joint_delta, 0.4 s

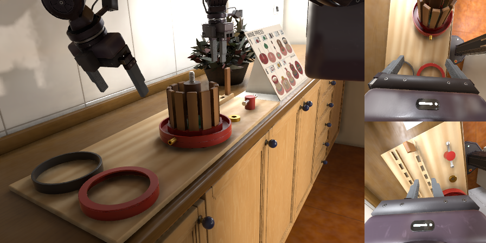R joints 130 45 -138 94 -71 26 60, 517 -317 192, 0 0 -100, -95 31 0, 32. L joints 129 59 -129 107 -57 35 -126, 478 206 217, 0 -46 -89, -100 -1 0, 110. Torso joints 818. Base. Camera 12 644 360, 55 -76 -35, -83 -56 -7

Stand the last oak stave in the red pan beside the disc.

R442556499383478474188500 L500500499500500500499500 B500500500
